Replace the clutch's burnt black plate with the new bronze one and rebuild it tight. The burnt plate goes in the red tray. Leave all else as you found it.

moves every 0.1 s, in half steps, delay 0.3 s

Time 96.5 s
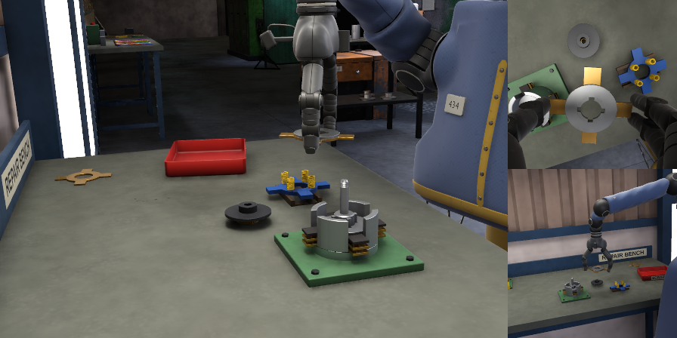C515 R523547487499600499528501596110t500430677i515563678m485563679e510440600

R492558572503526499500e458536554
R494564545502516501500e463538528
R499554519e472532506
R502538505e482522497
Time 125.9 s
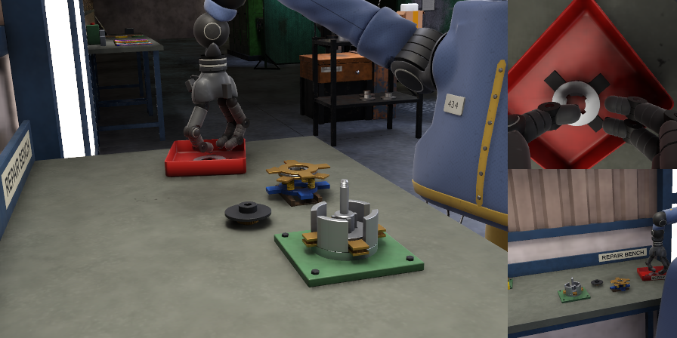C515 R477577578500600500571500571028t500474658i515524660m485524660e497466683

Rm500501500
hold
R503498499t500506500i500495499m500496500
hold
Ri500495500m500495500
Rt500503500i500495500m500495500
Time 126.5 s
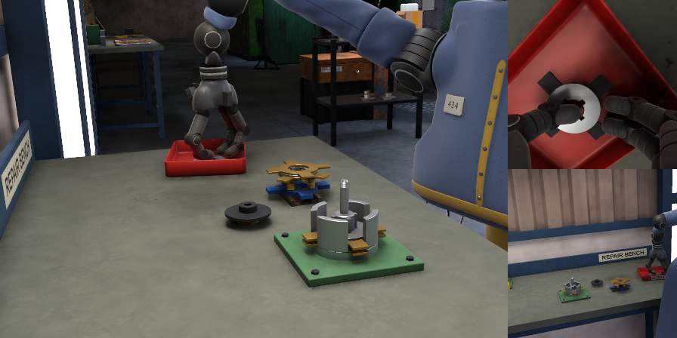C515 R478580578500600500571500571028t500474658i515524660m485523660e496468683

Rt500502500i500495500m500495500
Rt500503500i500495500m500495500
Rt500499500i500500501m500499500
Rt500502499i500498499m500498499
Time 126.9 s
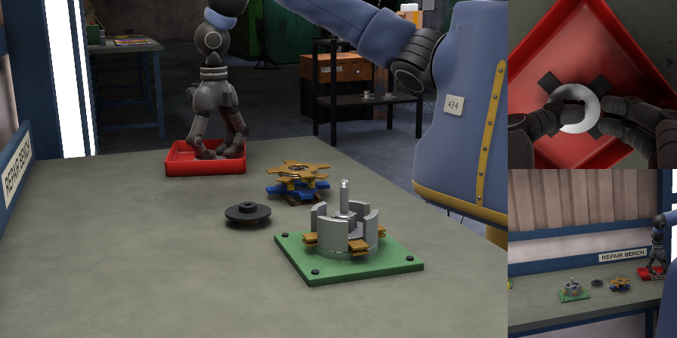C515 R478581578500600500571500571016t500480659i515518660m485518660e496468683

Rt500505496i500496497m500496497
Rt500507496i500495497m500495497
hold
Rt500508496i500493497m500493497
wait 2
R503490499
R503480499
R503470499
R503460499
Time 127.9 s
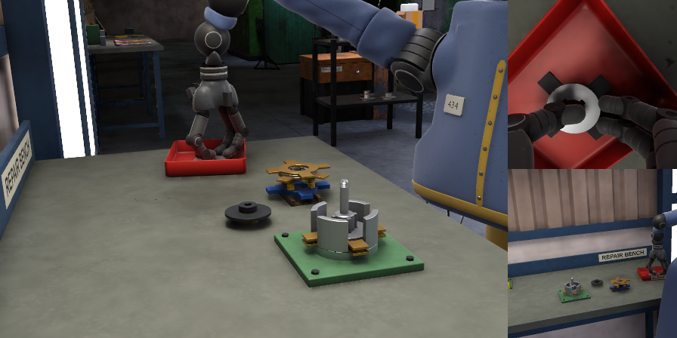C515 R478581578500600500571500571014t500480659i515516660m485517660e496468683

R505442498
R510428491e520468499
R527430466500498500500e516458476
R545442438500494500500e507458451
